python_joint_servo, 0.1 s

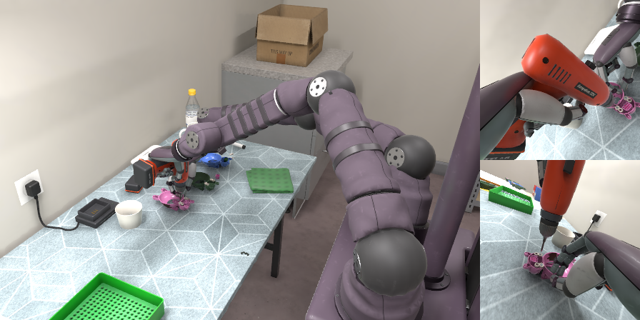R joints 36 78 55 49 -16 59 -73, 732 -205 712, -4 40 -91, 48 81 34, 0, tips 15 36 139, 23 49 140, 6 50 140, -9 36 58, -23 36 52. L joints -63 72 -49 86 24 3 1, 711 -76 835, 25 12 -96, -93 31 -21, 0, tips 56 -42 128, 17 -22 85, 5 -25 73, -8 -22 68, -19 -20 78. Torso joints 450. Camera 85 770 1505, 35 -79 -50, -91 -42 2
right.servo_j([0.620, 1.361, 0.959, 0.856, -0.286, 1.035, -1.269])
right.gripper.move(0.000)
right.move_thumb(0.015, 0.036, 0.139)
right.move_index(0.023, 0.049, 0.140)
right.move_middle(0.006, 0.050, 0.140)
right.move_ring(-0.009, 0.036, 0.058)
right.move_little(-0.023, 0.036, 0.052)
left.servo_j([-1.097, 1.253, -0.857, 1.497, 0.421, 0.061, 0.017])
left.gripper.move(0.000)
left.move_thumb(0.056, -0.042, 0.128)
left.move_index(0.017, -0.022, 0.085)
left.move_middle(0.005, -0.025, 0.073)
left.move_ring(-0.008, -0.022, 0.068)
left.move_little(-0.019, -0.020, 0.078)
torso.move(0.450)

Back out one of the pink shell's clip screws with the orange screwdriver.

right.servo_j([0.620, 1.360, 0.958, 0.858, -0.286, 1.033, -1.269])
right.move_thumb(0.018, 0.060, 0.130)
right.move_index(0.021, 0.038, 0.135)
right.move_middle(0.005, 0.037, 0.133)
left.servo_j([-1.096, 1.244, -0.854, 1.498, 0.420, 0.064, 0.016])
left.move_thumb(0.072, -0.050, 0.118)
left.move_index(0.017, -0.021, 0.084)
left.move_middle(0.005, -0.029, 0.070)
left.move_ring(-0.009, -0.025, 0.065)
left.move_little(-0.018, -0.018, 0.071)
